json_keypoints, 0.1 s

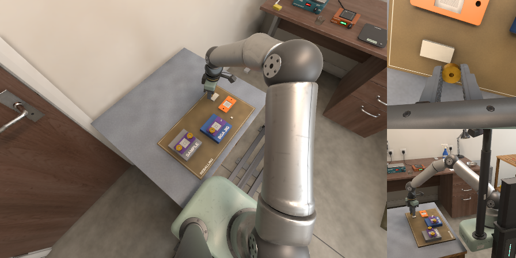R 442 455 54, 0 0 -100, -93 -36 0, 25. Base. Camera -19 189 722, 35 28 -90, 63 -78 0
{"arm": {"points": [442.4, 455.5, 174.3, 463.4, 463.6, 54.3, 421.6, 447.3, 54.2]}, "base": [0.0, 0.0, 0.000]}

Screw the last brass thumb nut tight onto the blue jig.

{"arm": {"points": [425.0, 430.6, 186.7, 432.3, 437.6, 66.7, 418.3, 423.3, 66.7]}}
